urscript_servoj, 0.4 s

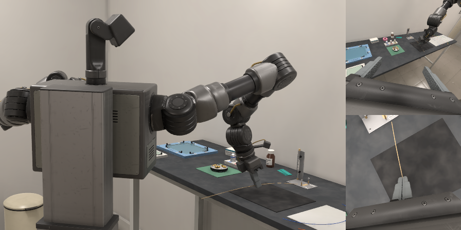R joints -53 128 18 129 -58 -26 35, 400 -506 884, 20 -36 -91, -87 -49 0, 0. L joints 69 38 -45 119 -59 5 -98, 504 43 1119, 16 -90 -40, -99 -13 -9, 110. Torso joints 709. Camera -1436 -510 1477, 97 17 -18, 18 -98 2
servoj([-0.9187, 2.2356, 0.3088, 2.2504, -1.0132, -0.4494, 0.6080]) # right
rq_move(255) # right
servoj([1.2016, 0.6557, -0.7921, 2.0688, -1.0277, 0.0815, -1.7174]) # left
rq_move(0) # left
set_torso([0.709])

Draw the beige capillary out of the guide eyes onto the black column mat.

servoj([-0.8418, 2.2232, 0.2971, 2.2356, -1.0800, -0.3436, 0.7218]) # right
rq_move(248) # right
servoj([1.2004, 0.6548, -0.7931, 2.0689, -1.0274, 0.0798, -1.7185]) # left
set_torso([0.710])
